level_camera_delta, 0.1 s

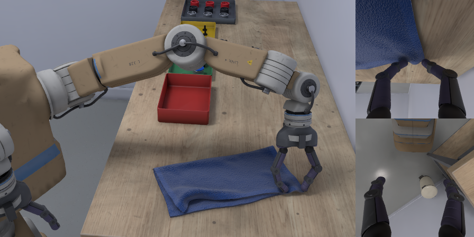R -301 635 487, 0 100 0, 78 0 63, 126, tips 0 -74 146, 0 74 147. L 273 681 684, 3 93 -37, 100 0 7, 30, tips 0 23 146, 0 -23 147. Camera 1603, 0 58 81, 100 0 0

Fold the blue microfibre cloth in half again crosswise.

R500500500500500500500 L500500500500500500490t500495500i500506499
